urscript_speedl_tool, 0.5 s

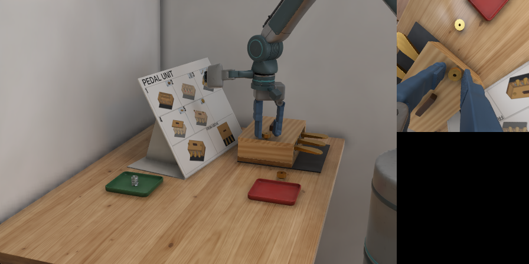R 189 463 1488, 0 100 0, -100 0 -10, 36. Base. Camera 561, 1 30 95, 100 -2 0

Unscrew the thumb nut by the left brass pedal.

speedl(in_tool([-0.029, -0.018, 0.000, 0.00, -0.01, 2.24]), a=5)
rq_move(152)
set_base([0.000, 0.000, 0.000])
